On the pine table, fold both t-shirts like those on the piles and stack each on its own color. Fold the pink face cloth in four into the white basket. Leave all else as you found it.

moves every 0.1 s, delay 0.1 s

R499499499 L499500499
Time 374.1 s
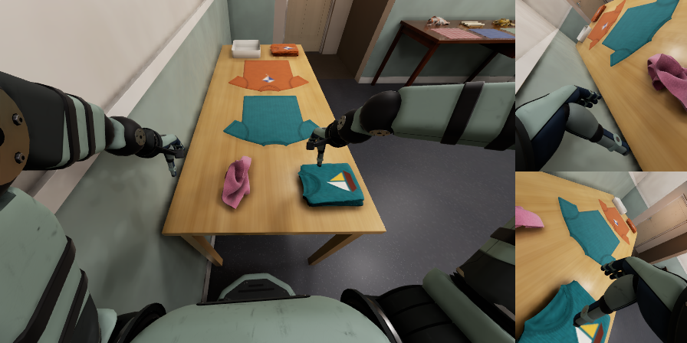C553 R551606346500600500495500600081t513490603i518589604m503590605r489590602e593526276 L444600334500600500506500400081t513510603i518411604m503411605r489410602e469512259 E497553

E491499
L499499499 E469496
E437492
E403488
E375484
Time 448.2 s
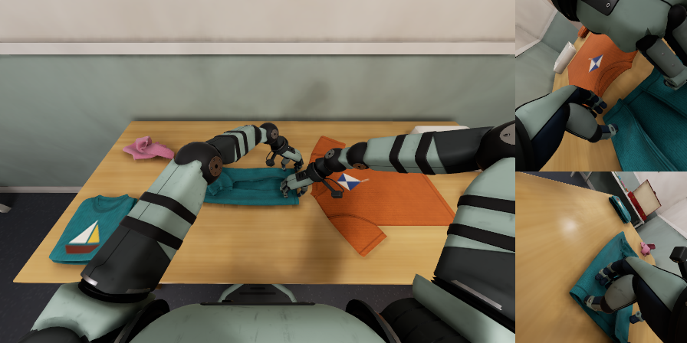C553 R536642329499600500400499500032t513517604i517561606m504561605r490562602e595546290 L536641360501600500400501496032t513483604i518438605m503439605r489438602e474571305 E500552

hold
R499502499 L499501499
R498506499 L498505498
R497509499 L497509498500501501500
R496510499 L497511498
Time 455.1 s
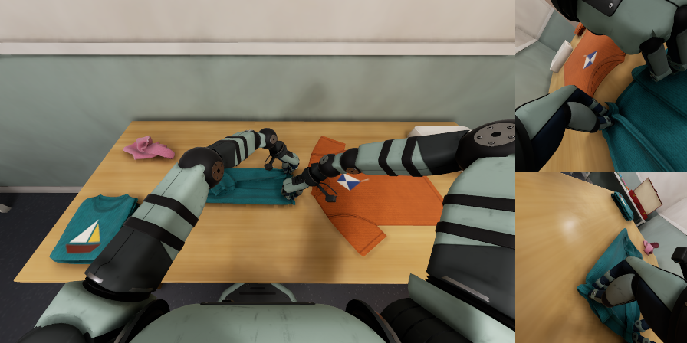C553 R534648329500600501400500501001t512528605i514542605m504541606r489538602e593550294 L535646360500600501400500497001t512470606i516457606m504457604r489461603e474575306 E500552

R500495499 L498495499
R499486499 L496487498
R496478498 L494479498
R494474498500499500500 L491473498500500499500
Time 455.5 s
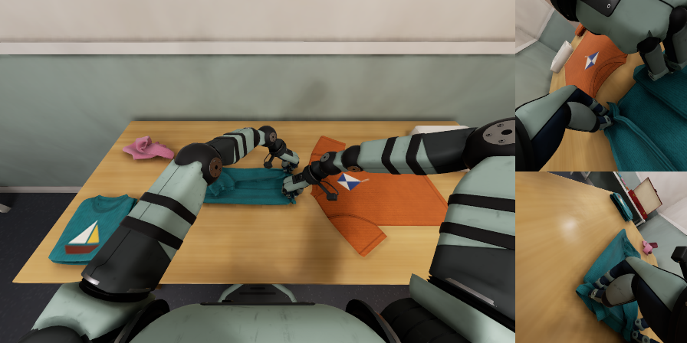C553 R533641328500600500400500501000t512528605i514541605m504541606r489538602e593546291 L533640360500600500400500497000t512470606i516457606m504457605r489461603e473569305 E500552

R492473498 L490473498
R490473499 L488473499499500500500
R487474499 L487474499
R485474499 L485474499
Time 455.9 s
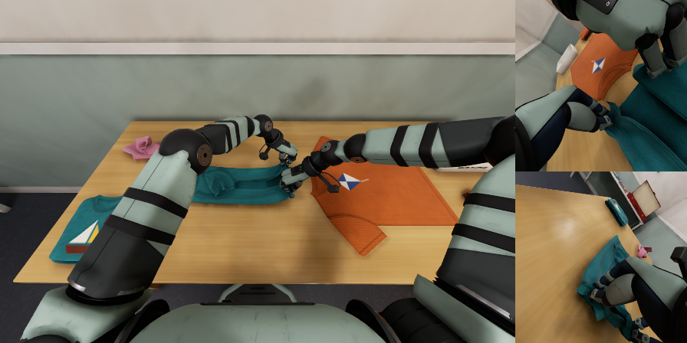C553 R530632329500600500400500500000t512528605i514541605m504541606r489538602e592540288 L529631360500600499400500497000t512470606i516457606m504457605r489461603e469561305 E500552

R483474499 L483474499
R482477499 L482476499
R480479499 L481478499
R479481499 L479481499
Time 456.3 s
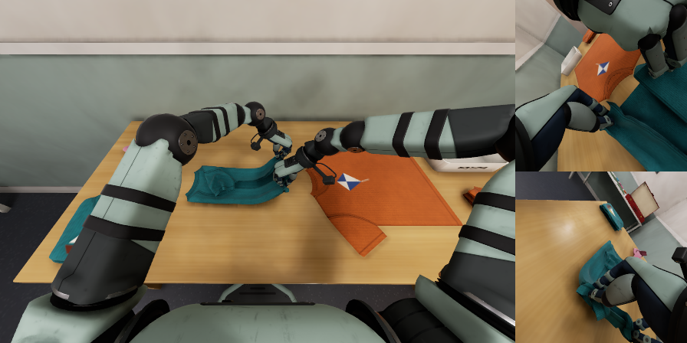C553 R521621329500600500400500500000t512528605i514541605m504541606r489538602e588535286 L521620360500600499400500497000t512470606i516457606m504457605r489461603e465553303 E500552

R479483499 L478484499
R478485500499500500500 L478485500
R476486500 L476485500
R474487499500500500500 L474487499
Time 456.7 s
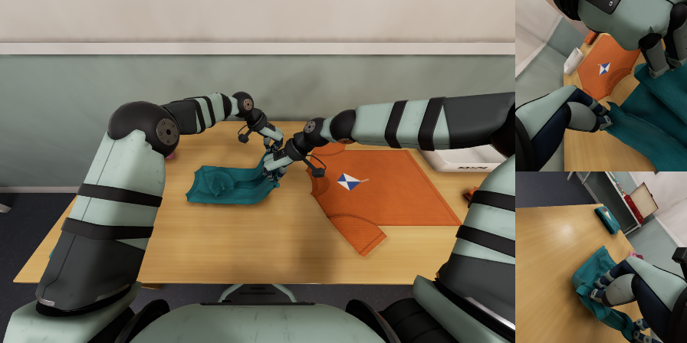C553 R514616329500600499400500500000t512528605i514541605m504541606r489538602e583533287 L513614360500600499400500497000t512470606i516457606m504457605r489461603e459547302 E500552

R473488499 L473488499
R473490499 L473491499
R475493499e485502508 L475492500
R481495500 L480495500
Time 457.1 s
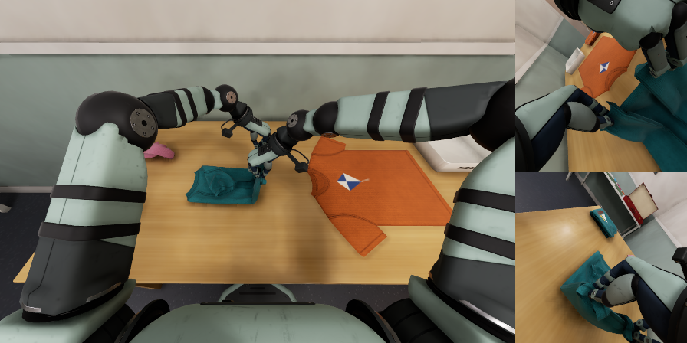C553 R503611329500600500400500500000t512528605i514541605m504541606r489538602e576532289 L503611360500600499400500497000t512470606i516457606m504457605r489461603e453543301 E500552

R487497500 L487496500
L494498498
hold
hold
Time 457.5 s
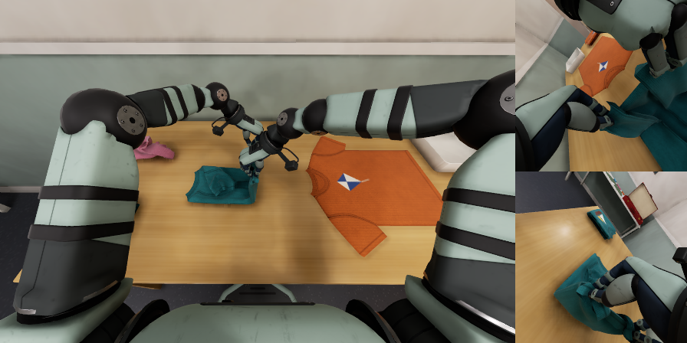C553 R500611330500600499400500500000t512528605i514541605m504541606r489538602e574532290 L499610360500600499400500497000t512470606i516457606m504457605r489461603e451543300 E500552

hold
L500500499
hold
hold
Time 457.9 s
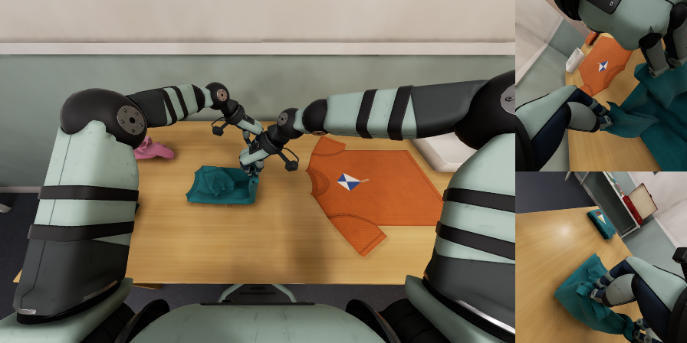C553 R500611330500600500400500500000t512528605i514541605m504541606r489538602e574532290 L499610361500600499400500497000t512470606i516457606m504457605r489461603e451543300 E500552

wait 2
R496500499 L496499499
R491500499 L491499499501500500500
R483499498 L483499499
R476499498 L477499499
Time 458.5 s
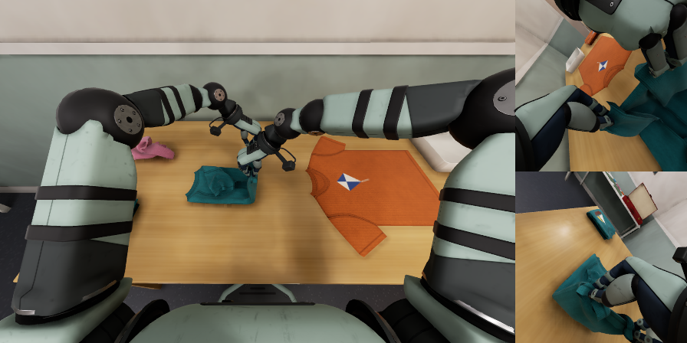C553 R496611330500600500400500500000t512528605i514541605m504541606r489538602e571532291 L496610361500600500400500497000t512470606i516457606m504457605r489461603e449542300 E500552

R472499499 L473499499
R471500499 L473500499
R470500499 L472500499501500500500
R471501499501500500500 L473500500
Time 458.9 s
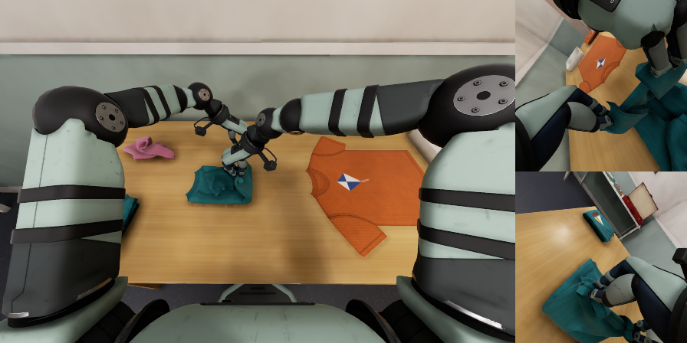C553 R484611330500600499400500500000t512528605i514541605m504541606r489538602e562533293 L485610361500600500400500497000t512470606i516457606m504457605r489461603e443541299 E500552

R472503499 L473503500
R472507499 L473507499
R473511499 L473511499
R474514499 L474514500
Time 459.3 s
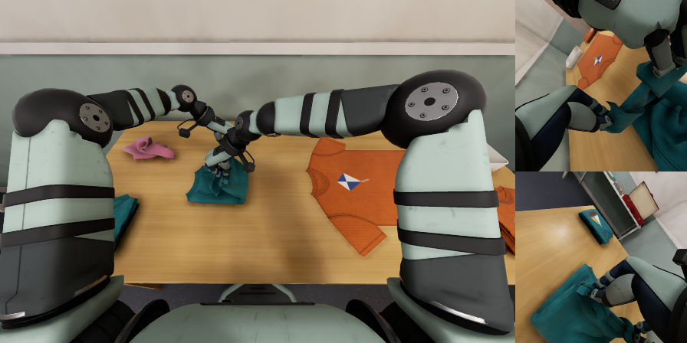C553 R471615330500600500400500500000t512528605i514541605m504541606r489538602e552536296 L472613361500600501400500497000t512470606i516457606m504457605r489461603e437542299 E500552

R475515500 L475516500
R476516500 L477516500
R477517499 L478516499
R478518499 L478518499
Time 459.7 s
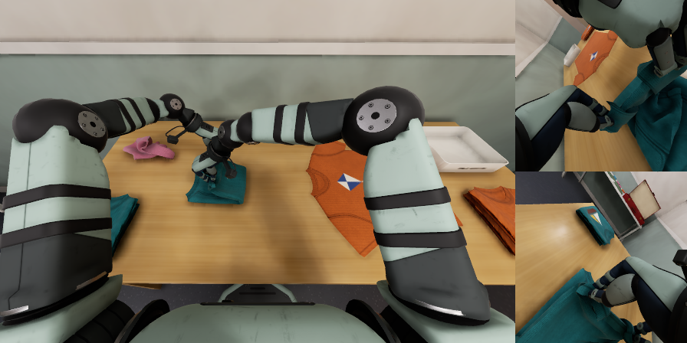C553 R461622330500600500400500500000t512528605i514541605m504541606r489538602e542542298 L462621361500600500400500497000t512470606i516457606m504457605r489461603e432547300 E500552

R479520500 L480519499
R481521500 L481521499
R482522499 L483522499
R485522499 L486523499
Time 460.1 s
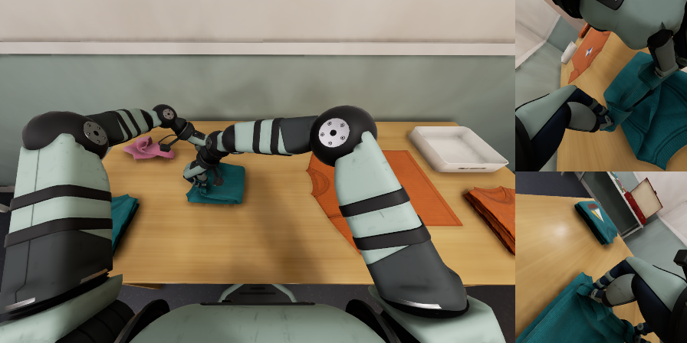C553 R453630330500600500400500500000t512528605i514541605m504541606r489538602e534550299 L455629362500600500400500497000t512470606i516457606m504457605r489461603e428553301 E500552

R488523500 L489523499
R490522500 L492522499
R493517499 L494517500
R496511499 L497511499
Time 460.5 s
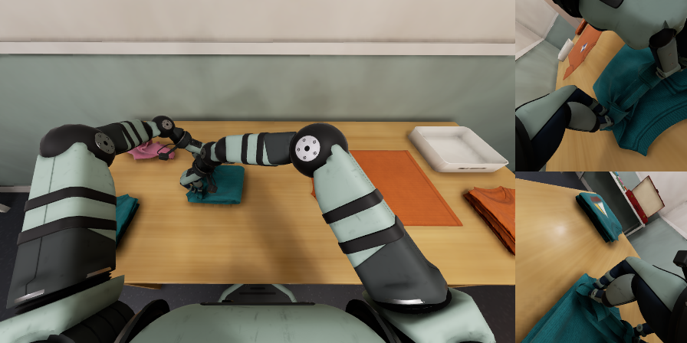C553 R449639330500600500400500500000t512528605i514541605m504541606r489538602e529558300 L451638362500600500400500497000t512470606i516457606m504457605r489461603e427560303 E500552

R499505499
R501501499 L501501498
hold
hold
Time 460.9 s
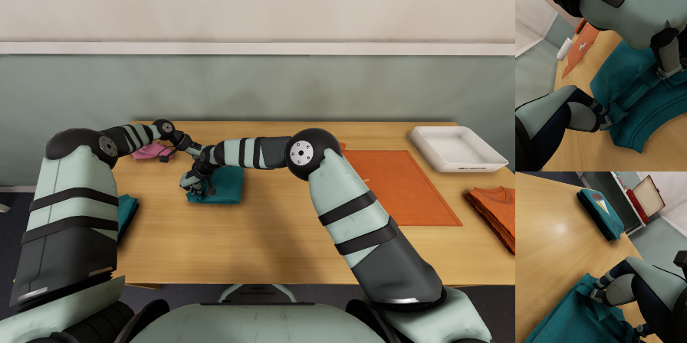C553 R448640331500600500400500500000t512528605i514541605m504541606r489538602e528559300 L450639362500600500400500497000t512470606i516457606m504457605r489461603e426561303 E500552

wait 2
L502499498
L503499498
R502499499
L502499498
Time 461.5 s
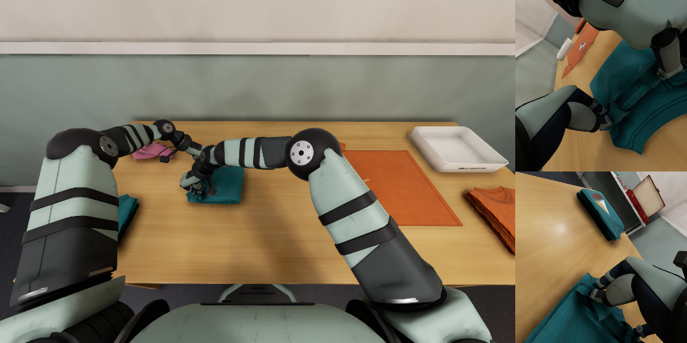C553 R448640331500600500400500500000t512528605i514541605m504541606r489538602e528559300 L451639362500600500400500497000t512470606i516457606m504457605r489461603e427561303 E500552

hold
hold
hold
Re502505502
Re504508504
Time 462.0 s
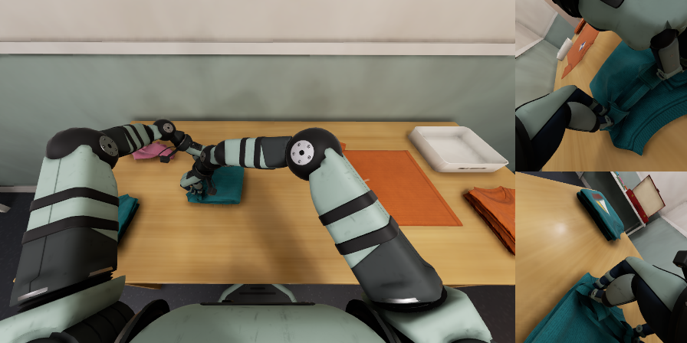C553 R448640331500600500400500500000t512528605i514541605m504541606r489538602e528559300 L451639362500600500400500497000t512470606i516457606m504457605r489461603e427561303 E500552

hold
R500499499t503521492i502490496m500494497r500501500e503509503 L501499499t503477490i501514494m500504498r500500499
R499499498t502510496i502500499m499504499r499509501 L499499499t501490495i501502499m499495500r500492500
R497500498t501493499i502517502m499516500r499523502 L497500498t501508499i502485502m499483501r500480501
